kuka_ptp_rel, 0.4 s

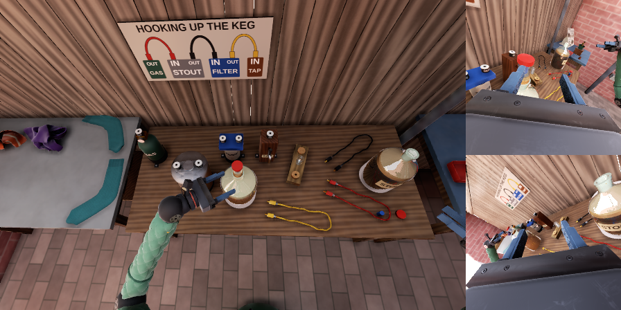R joints 24 33 17 116 -97 73 8, 748 -410 402, 69 70 -16, 54 -65 -53, 69. L joints 21 43 0 123 -97 55 -13, 731 292 377, 64 -75 -16, -75 -66 7, 70. Torso joints 592. Base. Camera 490 179 1125, 43 14 -89, 20 -98 -5

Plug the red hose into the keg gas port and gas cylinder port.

R: PTP_REL {A1 3.74, A2 -1.30, A3 -7.43, A4 -4.00, A5 -5.04, A6 4.97, A7 26.73}
R: GRIP(45.8)
L: PTP_REL {A1 16.32, A2 1.02, A3 -13.17, A4 0.19, A5 -11.47, A6 9.27, A7 4.59}
L: GRIP(46.0)
